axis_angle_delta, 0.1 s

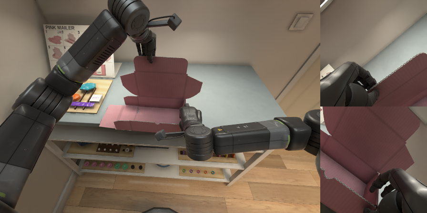R 449 -77 935, 39 0 -92, 92 -1 39, 44, tips 15 21 124, 21 69 124, 4 91 124, -13 74 122, -27 76 109. L 573 55 1140, 10 -2 -100, -99 10 -10, 0, tips 17 -46 120, 20 -57 124, 5 -57 124, -11 -57 123, -27 -63 108. Base. Head 2 45. Camera 82 2 1408, 69 3 -72, 4 -100 0

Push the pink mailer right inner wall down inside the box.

right position: 0.0 0.1 -1.3; rotation: 0.00 0.99 0.13 2.0; gripper: 4.3; thumb: 0.0 -0.4 0.0; index: 0.0 0.8 0.1; middle: 0.1 -1.2 0.1; ring: 0.0 0.5 0.0; little: 0.0 0.5 0.0
left position: 0.1 0.1 -0.3; rotation: 0.25 0.85 0.47 0.6; thumb: 0.3 -2.9 -1.8; index: 0.0 2.5 -1.3; middle: 0.0 0.8 -0.3; ring: 0.0 0.5 -0.2; little: 0.0 0.0 0.0
base: 0.0 0.0 0.0
head: -0.2 -0.1
